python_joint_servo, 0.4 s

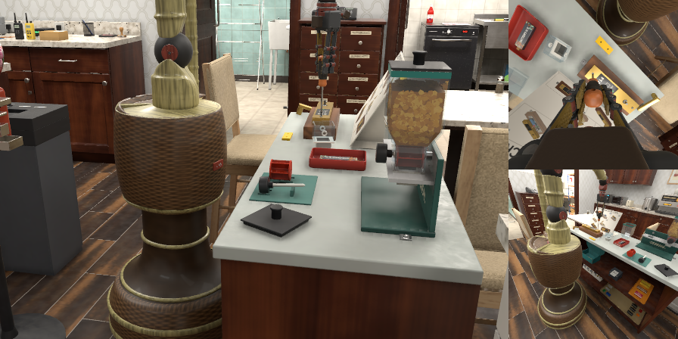R joints -25 -1 26 96 0 59 144, 487 213 1001, -1 0 -100, -88 48 0, 31. Torso joints 117. Base. Camera 1109 -1416 1241, -45 83 -33, 88 48 0
arm.servo_j([-0.434, -0.023, 0.455, 1.681, 0.002, 1.031, 2.506])
arm.gripper.move(0.031)
torso.move(0.117)
base.move(0.000, 0.000, 0.000)

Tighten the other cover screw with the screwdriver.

arm.servo_j([-0.434, -0.029, 0.462, 1.691, 0.000, 1.010, 2.712])
arm.gripper.move(0.000)
